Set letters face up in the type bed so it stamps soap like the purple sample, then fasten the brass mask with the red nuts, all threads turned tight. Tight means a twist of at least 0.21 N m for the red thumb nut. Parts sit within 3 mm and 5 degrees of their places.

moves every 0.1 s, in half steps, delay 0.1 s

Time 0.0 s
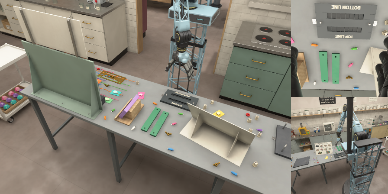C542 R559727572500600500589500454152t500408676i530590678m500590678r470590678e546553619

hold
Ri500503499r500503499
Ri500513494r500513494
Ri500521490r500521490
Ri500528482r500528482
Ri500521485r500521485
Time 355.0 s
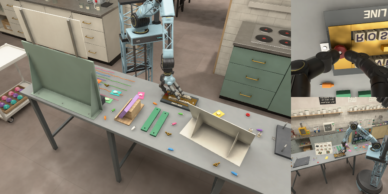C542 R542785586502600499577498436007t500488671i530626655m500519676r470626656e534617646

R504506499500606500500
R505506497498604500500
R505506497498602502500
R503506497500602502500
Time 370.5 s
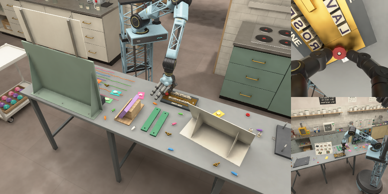C542 R542786586498600499415498447024t500475676i530625657m500523678r470625657e564629659

Rt500509497i500498502m500489496r500498502
Rt500518493i500494505m500477490r500493506
Rt500526489i500493506m500466483
Ri500493506r500493506
Ri500492506r500492506
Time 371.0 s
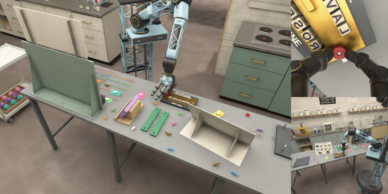C542 R542786586498600499415497447019t500477676i530619662m500520677r470619662e564629659

R498498500t500524490i500492506r500492506
Rt500522491i500492506m500469485r500492506
R498498500t500518493i500492505m500476490r500492505
R502502502
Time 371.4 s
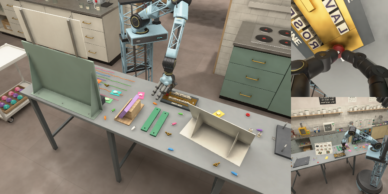C542 R541785586498600499415497447005t500485673i530611668m500514675r470611668e564628659

Ri500499501m500479490r500497502
Rt500512495i500497501r500496502
R503502503m500477489r500496502
Rt500513494i500501499m500476488r500497502
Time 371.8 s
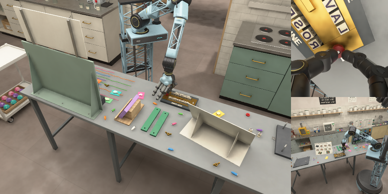C542 R541785586498600499415497447005t500486673i530607671m500514676r470605672e564628660

Rt500514493m500475487r500496502
hold
Ri500506497m500474486r500511493
Ri500506496
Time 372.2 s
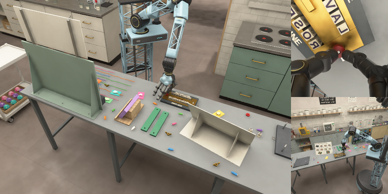C542 R541785586497600499415497447005t500486673i530605672m500514676r470600674e564628660

Rr500513491
Ri500509494r500512491
R502504502i500509493r500511491
Ri500508494r500511491
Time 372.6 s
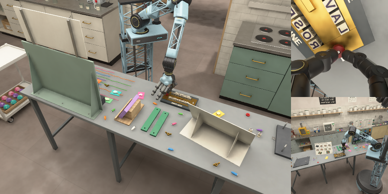C542 R541785586497600499415497447005t500486673i530612667m500514676r470617663e564628660

Ri500508494r500507494
hold
hold
hold
R502508502500518498500e514512503
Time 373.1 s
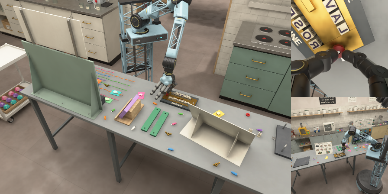C542 R541785586498600499415497447005t500486673i530620661m500514676r470626656e564628660

R502512502500534498500e522520505
R502512500500526500500e516516501
Re507510497
hold
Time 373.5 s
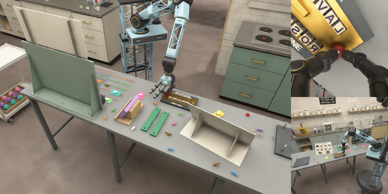C542 R541785586498600499408498461005t500486673i530620661m500514676r470626656e566630661

R502512500500502500500
R502512500500506500500
R502512500502522500500
R502512500502534500500
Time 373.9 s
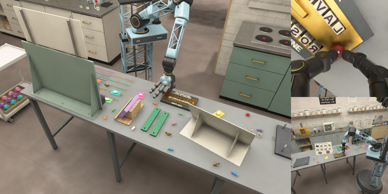C542 R541785586498600499407498465005t500485673i530620661m500514676r470626656e566630661

R502512500500526500500
R502512500500512500500
hold
hold
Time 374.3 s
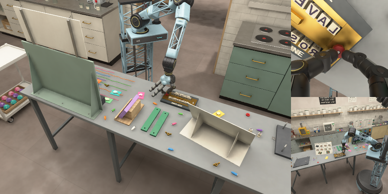C542 R541785586498600500402498478005t500485673i530620661m500514675r470626656e568631661

R502512500500522500500
R502512500500538500500
R502512500500530500500
hold
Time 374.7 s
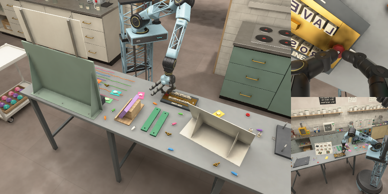C542 R541785586498600500400498493005t500486673i530620661m500514675r470626656e569633662

hold
R502512500500522500500
R502512500500540500500e523526507
R502512500502532502500e521524507
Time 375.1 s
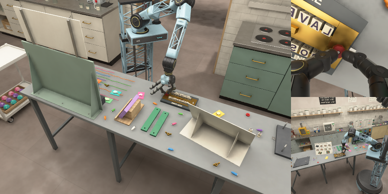C542 R541785586498600500400498504005t500485673i530620661m500514676r470626656e570633662

Ri500505496e510514500
R500512500500504500500
hold
Ri500504496
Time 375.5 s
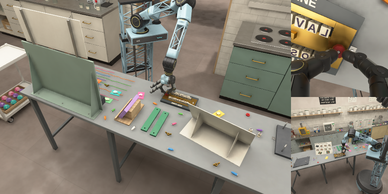C542 R541785587498600500401498512006t500485673i530623658m500515676r470626656e572635663

R500512498500508500500
R500512500500524500500i500502498
R500512500500536500500
R500512498500528502500e518524504
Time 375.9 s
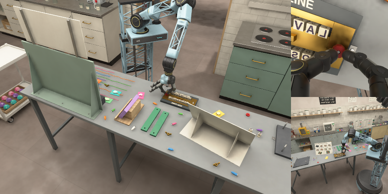C542 R541785587498600500402498522006t500485673i530626655m500515676r470626656e572635663

R500512498502514502500
hold
R500512498500504500500
hold
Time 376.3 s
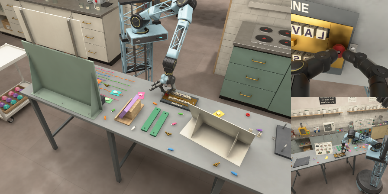C542 R542785587498600501404498530007t500485673i530626655m500516676r470626656e574637664

hold
Rt500511495m500479490
Rt500504498m500493497
Rt500499500m500501500
hold
Rt500498500m500501500
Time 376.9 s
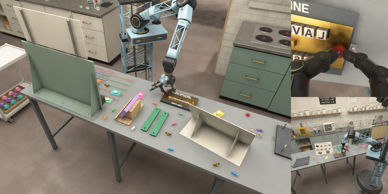C542 R542785587498600501405498530008t500485672i530626655m500517676r470626656e574637664

Rt500497501
Rt500495501m500503501
R498510500t500488503m500509502
Rt500484504i500499501m500512503r500499501
Rt500480505m500515504
Rt500478506m500506502
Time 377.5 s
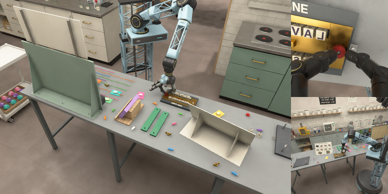C542 R541786587498600501405498531016t500483671i530626655m500523677r470626656e574637664

Rt500481504i500499501m500501500
Rt500496501m500497499
Rt500501500
R500498500t500505500m500499500
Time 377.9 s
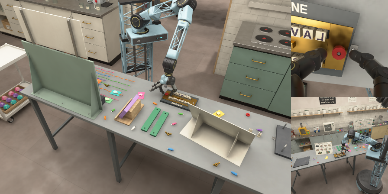C542 R542787587498600501405498531042t500463677i530625656m500529678r470625656e574638664

R500490500t500505499
R498478500t500505499
R498464500
R500456502
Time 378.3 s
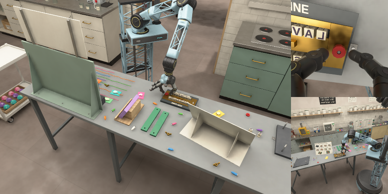C542 R542784586498600501405498531036t500468676i530625657m500528678r470625656e574636665

R502460502
R500470500
R498486498
R500496498
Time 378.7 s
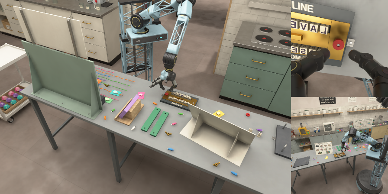C542 R541776587498600501405498531034t500470676i530625657m500528678r470625656e573631668

hold
hold
hold
Rt500491504m500509503
Rt500473507m500529506
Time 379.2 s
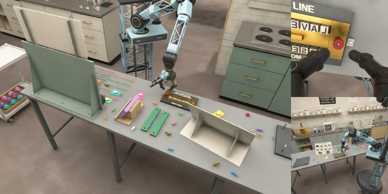C542 R542776586498600501405498531034t500470676i530625657m500528678r470625656e573631668

Rt500451504m500544504
Rt500446497m500553497
Rt500461495m500539494
hold
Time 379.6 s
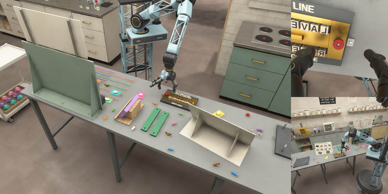C542 R542776586498600501405498531114t500431682i530625657m500568683r470625656e573631668

Rt500489496
Rt500493497m500502499
R500498502t500496498
R500492500
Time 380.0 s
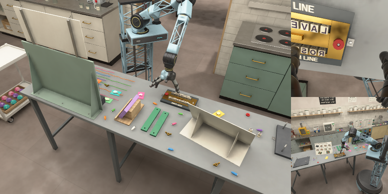C542 R542776586498600501405498531152t500410677i530625657m500590678r470625656e573631668

R500484500e504496509
R500480500
R498480500
R498488500
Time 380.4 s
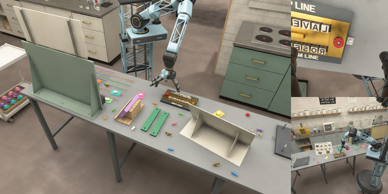C542 R542773587498600501405498531152t500408676i530625657m500590678r470625656e573630670

hold
hold
hold
hold
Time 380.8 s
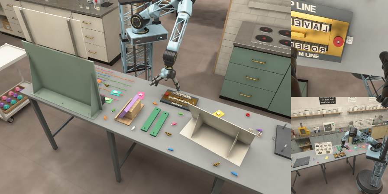C542 R542771586498600501405498531152t500408676i530625657m500590678r470625656e573629670

R502500500 B500500502
B500500508
B500500519
B500500530
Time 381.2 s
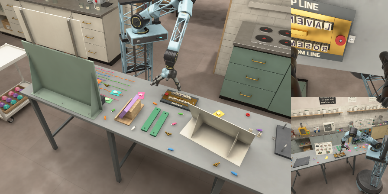C542 R544771587498600501404498530152t500408676i530625657m500590678r470625656e574629671

R502498502 B500500540
R502498502 B500500548
R502500502 B500500556
B500500563
